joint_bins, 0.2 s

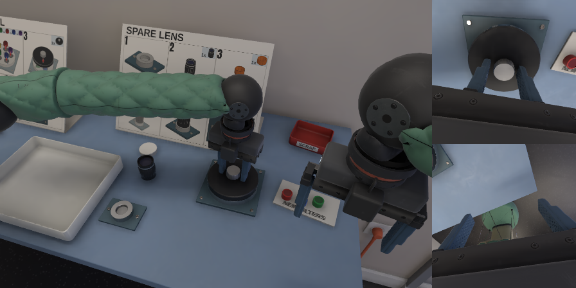R joints 134 49 -103 114 -57 97 -116, 611 -198 219, 0 0 -100, 0 -100 0, 110. L joints 108 30 -94 98 106 -92 -111, 762 32 58, 0 0 -100, 2 -100 0, 45. Torso joints 443. Camera 328 -138 585, 65 33 -69, 46 -89 1

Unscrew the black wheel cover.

128 128 128 128 128 128 128 255 127 128 129 128 127 127 92 13 128
